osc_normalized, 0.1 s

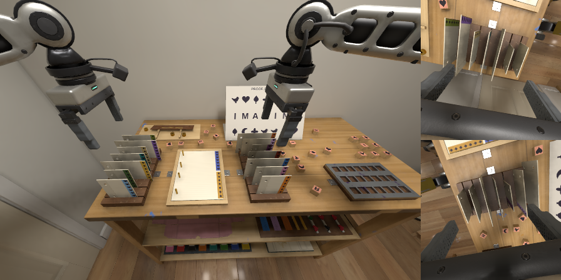R 425 -179 216, 0 0 -100, 100 -2 0, 110. L 431 256 215, 0 0 -100, -100 1 0, 110. Base. Head -2 40. Camera 125 -3 430, 76 -3 -65, -3 -100 0

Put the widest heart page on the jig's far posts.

[0.000, 0.000, 0.000, 0.000, 0.000, 0.000, -1.00, 0.045, 0.021, -0.038, -0.056, 0.003, -0.003, -0.27, 0.000, 0.000, 0.000, 0.000, 0.000]
